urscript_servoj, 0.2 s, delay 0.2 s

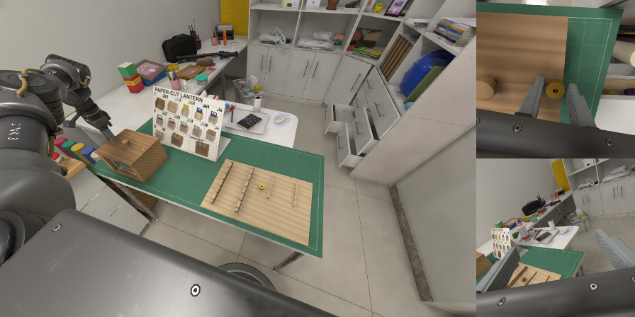R joints -39 57 65 132 -38 16 -88, 413 -438 384, 83 56 -7, 54 -83 -15, 110. L joints 101 58 -127 31 -80 27 50, 458 744 160, 0 0 -100, 22 98 0, 33. Torso joints 705. Base. Head 18 49. Camera 123 24 643, 62 20 -76, 31 -95 0
servoj([-0.6798, 0.9996, 1.1346, 2.3054, -0.6558, 0.2870, -1.5409]) # right
rq_move(0) # right
servoj([1.7595, 1.0135, -2.2192, 0.5374, -1.3982, 0.4646, 0.8807]) # left
rq_move(178) # left
set_torso([0.705])
set_base([0.000, 0.000, 0.0000])
set_head([0.3173, 0.8606])

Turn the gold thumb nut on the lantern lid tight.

servoj([-0.6795, 1.0001, 1.1329, 2.3049, -0.6550, 0.2861, -1.5412]) # right
servoj([1.7411, 1.0058, -2.1865, 0.5065, -1.4167, 0.4514, 1.8141]) # left
set_base([0.000, 0.000, 0.0005])
set_head([0.3160, 0.8610])
